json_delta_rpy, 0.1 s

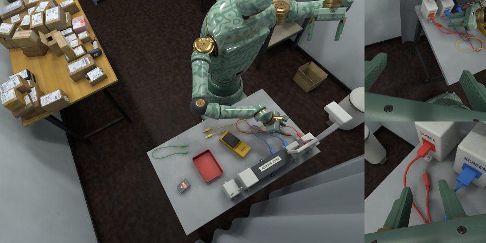R 622 -65 74, 46 55 -70, 77 -63 1, 40. L 406 225 364, 54 -37 -75, -53 -85 3, 110. Base. Camera 794 -640 1104, -43 12 -90, 47 87 -11

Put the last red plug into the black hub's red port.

{"right": {"position": {"x": 2.3, "y": 5.9, "z": -5.0}, "rotation": {"roll": -2.0, "pitch": -2.2, "yaw": 0.5}, "grip": 0.07}}
